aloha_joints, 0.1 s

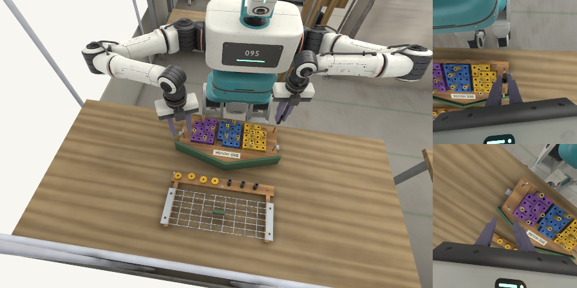R joints 95 60 -79 125 -79 101 47, 356 -238 153, 0 0 -100, -33 94 0, 46. L joints 116 43 -95 137 112 -85 -84, 275 139 158, 1 0 -100, -7 100 0, 15. Torso joints 326. Base. Camera 826 -118 878, -50 1 -87, -4 100 4
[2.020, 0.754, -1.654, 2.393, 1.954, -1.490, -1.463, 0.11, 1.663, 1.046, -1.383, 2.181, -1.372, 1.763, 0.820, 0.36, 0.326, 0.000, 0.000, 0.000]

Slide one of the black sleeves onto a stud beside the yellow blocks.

[2.002, 0.751, -1.664, 2.407, 1.933, -1.477, -1.450, 0.00, 1.647, 1.049, -1.393, 2.189, -1.397, 1.751, 0.821, 0.36, 0.326, 0.000, 0.000, 0.000]
